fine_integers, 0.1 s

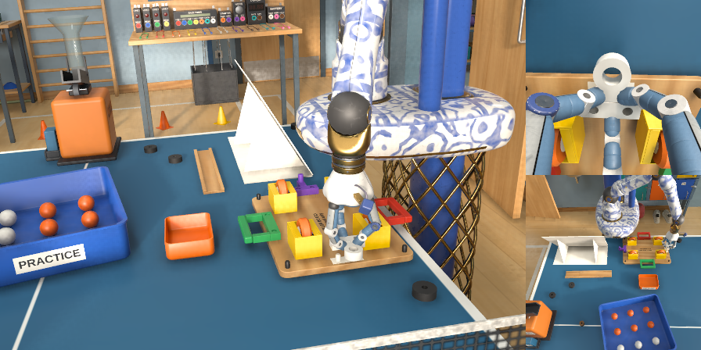R 225 436 62, 0 -2 -100, 89 -46 1, 20, tips 0 -18 144, 12 5 144, -21 10 146. Base. Camera 499 1306 566, -13 -92 -37, -99 16 -5
22477,43567,6193,26690,16182,-201,2004,0,-1767,14364,1226,530,14414,-2063,1025,14575,0,0,0

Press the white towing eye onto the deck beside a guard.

22430,43545,4870,26380,16509,-377,2419,-50,892,12710,-2475,-565,11412,2130,-1483,10677,-10,1,0
